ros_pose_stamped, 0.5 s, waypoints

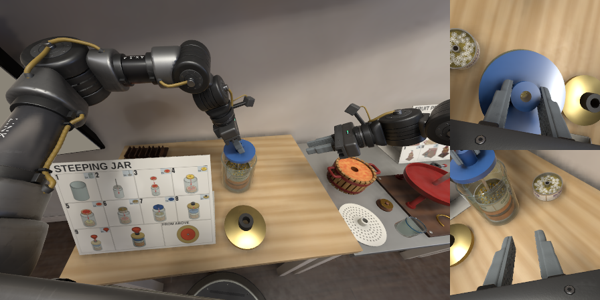R 535 -247 209, 26 72 -64, 94 -34 -1, 26. L 524 -7 206, 7 -41 -91, -98 -19 0, 32. Base. Head 5 45. Camera 131 8 579, 70 6 -71, 9 -100 0
right_pose: {position: {x: 0.5354, y: -0.2472, z: 0.2088}, orientation: {x: -0.744, y: -0.518, z: -0.344, w: 0.244}}
right_gripper: {position: 0.0260}
left_pose: {position: {x: 0.5237, y: -0.0074, z: 0.2064}, orientation: {x: 0.753, y: -0.622, z: 0.163, w: 0.137}}
left_gripper: {position: 0.0316}
base: {forward: 0.0000, left: 0.0000, turn_left: 0.000}
head: {pan: 0.091, tilt: 0.789}

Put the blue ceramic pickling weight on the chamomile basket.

right_pose: {position: {x: 0.5352, y: -0.2474, z: 0.2088}, orientation: {x: -0.744, y: -0.518, z: -0.345, w: 0.244}}
right_gripper: {position: 0.0258}
left_pose: {position: {x: 0.5230, y: -0.0072, z: 0.1632}, orientation: {x: 0.753, y: -0.622, z: 0.163, w: 0.137}}
left_gripper: {position: 0.0002}
